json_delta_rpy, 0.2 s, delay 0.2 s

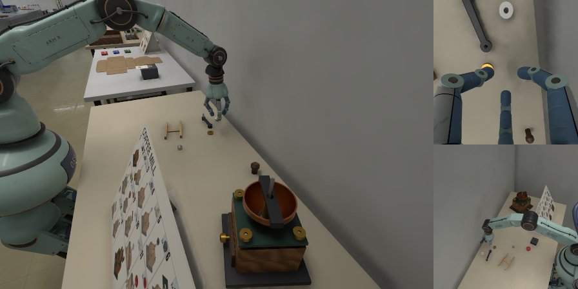R 647 64 849, 6 1 -100, 70 -71 3, 41, tips 0 -29 147, 24 15 147, -25 14 146. Base. Camera 311 -751 1303, 30 76 -57, 93 -38 -1

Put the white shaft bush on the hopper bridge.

{"arm": {"position": {"x": 9.9, "y": 34.0, "z": -14.9}}}
